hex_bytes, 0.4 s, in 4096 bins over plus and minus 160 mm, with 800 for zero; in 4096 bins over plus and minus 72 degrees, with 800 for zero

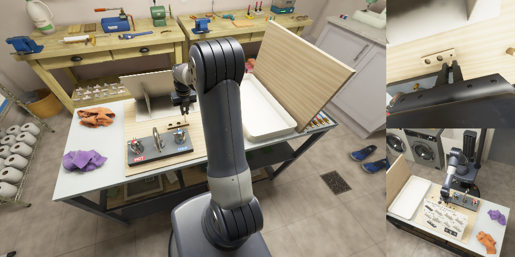R -42 578 561, 0 100 -1, 96 0 29, 12. Base. Head -17 52. Camera 682, 0 79 62, 100 0 0

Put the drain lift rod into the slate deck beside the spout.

6624725FF800800800E9E800800800800800
